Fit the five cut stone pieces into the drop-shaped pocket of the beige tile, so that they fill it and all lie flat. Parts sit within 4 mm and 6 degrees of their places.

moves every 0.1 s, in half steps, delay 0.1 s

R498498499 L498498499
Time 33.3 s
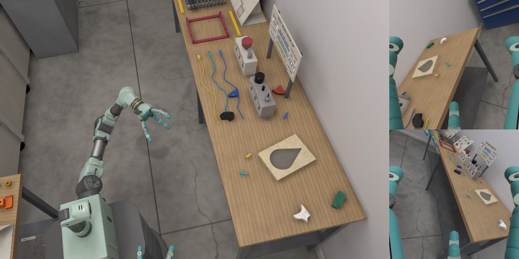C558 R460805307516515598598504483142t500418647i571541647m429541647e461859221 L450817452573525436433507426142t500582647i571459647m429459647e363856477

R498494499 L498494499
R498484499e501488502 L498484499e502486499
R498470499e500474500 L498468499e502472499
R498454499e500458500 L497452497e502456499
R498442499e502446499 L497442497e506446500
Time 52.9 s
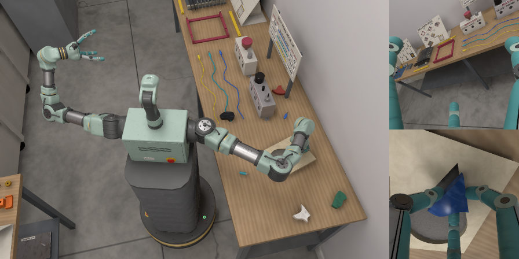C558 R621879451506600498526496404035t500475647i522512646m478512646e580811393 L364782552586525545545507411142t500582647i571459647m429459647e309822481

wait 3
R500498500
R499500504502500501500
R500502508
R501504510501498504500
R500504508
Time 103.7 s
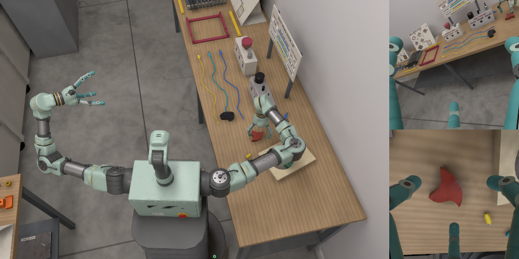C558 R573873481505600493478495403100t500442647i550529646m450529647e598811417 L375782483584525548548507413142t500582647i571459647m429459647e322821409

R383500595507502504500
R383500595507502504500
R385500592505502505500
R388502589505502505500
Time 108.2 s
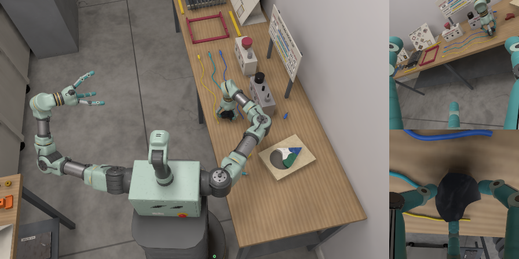C558 R533879513500600500480500402067t500466646i539522647m460522646e569815451 L374783483584525548548507413142t500582647i571459647m429459647e322821409

R571464420501466502500
R587480403500460500500
R593490393500458500500
R596494388498456501500
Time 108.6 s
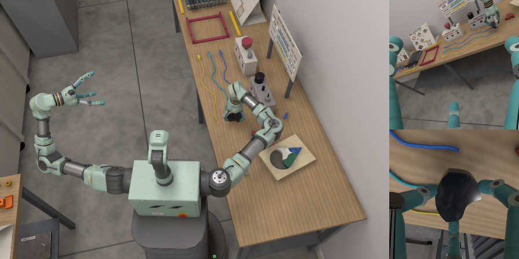C558 R545873500500600501500501400067t500465646i539522647m461522646e585812437 L375782483584525548548507413142t500582647i571459647m429459647e322821409

R597496386498456501500
R597496388498456501500
R599496385500456500500
R599498385500456500500i488491498
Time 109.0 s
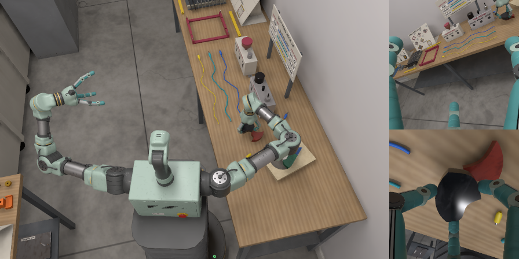C558 R562873481500600501526501403067t500465646i539522647m461522646e599810416 L375782483584525548548507413142t500582647i571459647m429459647e322821409

R599498385500456500500
R597498386499456498500
R596496388498456499500
R592498391498458499500
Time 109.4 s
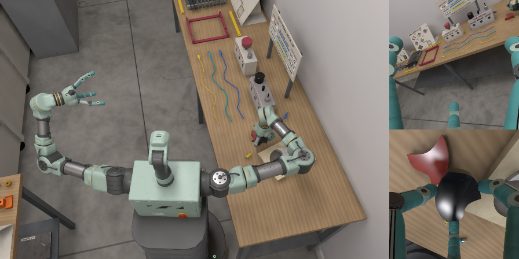C558 R577873463500600501548501412067t500465646i539522647m461522646e605809398 L375782483584525548548507413142t500582647i571459647m429459647e322821409

R585500402498462501500
R563512427500472500500
R538520456500482500500
R516518481
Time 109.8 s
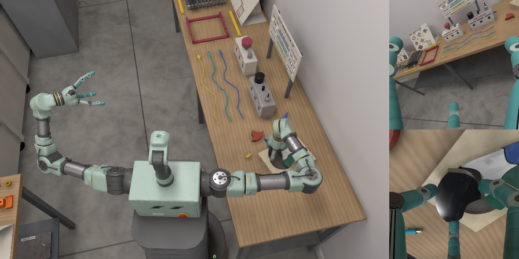C558 R592874446500600501566501425067t500465646i539522647m461522646e608809378 L375782483584525548548507413142t500582647i571459647m429459647e322821409

hold
R499500498
hold
hold
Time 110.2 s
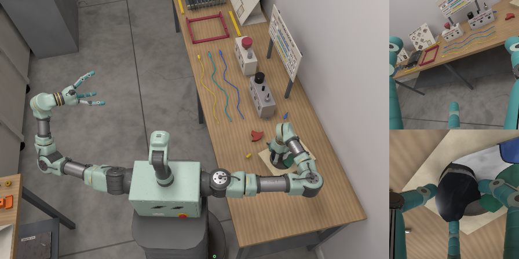C558 R594877444500600500569500428067t500465646i539522647m461522646e608809375 L375783483584525548548507413142t500582647i571459647m429459647e322821409

hold
hold
R498496499
Ri488491497m510492498
hold
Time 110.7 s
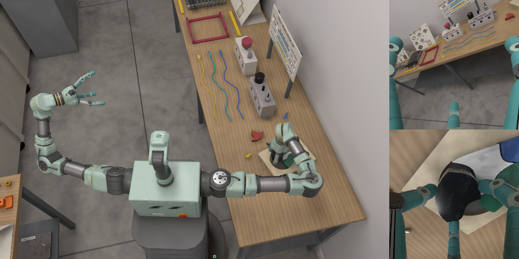C558 R593877444500600500569500427067t500465646i539522647m461522646e608809375 L375782483584525548548507413142t500582647i571459647m429459647e322821409

hold
hold
R498500499
R497502497499502498500
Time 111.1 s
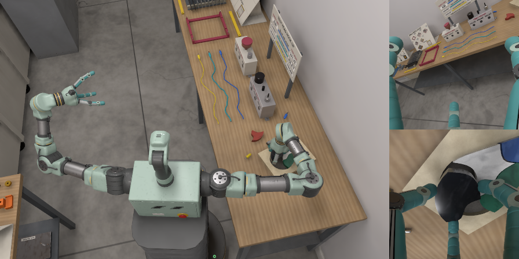C558 R593877444500600500569500427067t500465646i539521647m460522646e608809375 L375782483584525548548507413142t500582647i571459647m429459647e322821409

R497504497
R499506498
R499506498
R501506498
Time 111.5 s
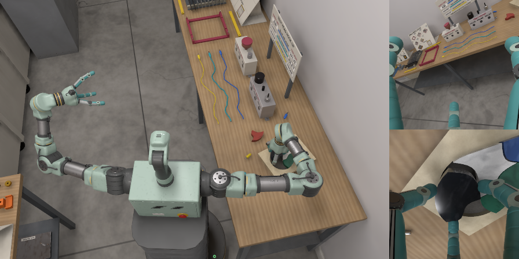C558 R593878444501600500568499427067t500465646i539521647m460522646e608809376 L375782483584525548548507413142t500582647i571459647m429459647e322821409

R504506499
R504506501
R502506501501500496500
R500504500502500491500
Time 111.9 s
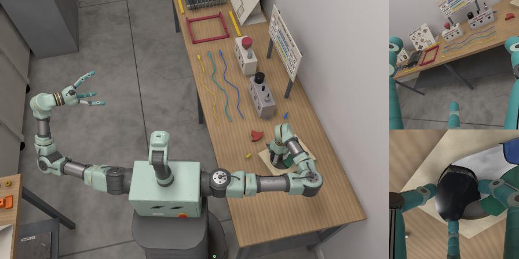C558 R594880444501600500568499427067t500465646i539521647m460522646e608810376 L375782483584525548548507413142t500582647i571459647m429459647e322821409

R498504499503500487500
R495502497503500487500
R495504497502500485500
R495504497501502487500i490491497m511494498
